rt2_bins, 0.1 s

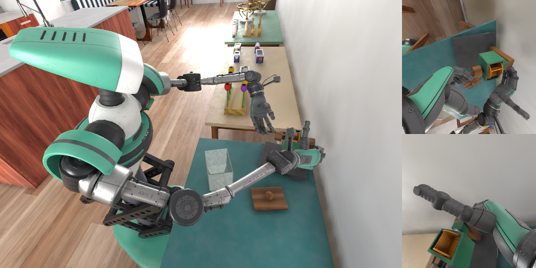R 747 106 895, 17 86 -47, 98 -20 -1, 51, tips 123 15 40, 21 81 126, 4 80 126, -12 78 122, -28 80 109. L 608 170 948, 33 -94 -12, -1 -13 99, 71, tips 15 -2 125, 29 -84 126, 4 -92 125, -12 -92 121, -27 -93 108. Base. Camera 466 -488 1512, -17 71 -69, 98 16 -8

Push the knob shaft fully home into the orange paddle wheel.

0 126 121 130 128 128 128 128 128 128 128 128 128 128 128 128 128 128 128 128 128 128 128 125 131 130 128 128 128 58 128 128 128 125 126 128 128 128 128 128 128 128 128 128 128 128 128 128
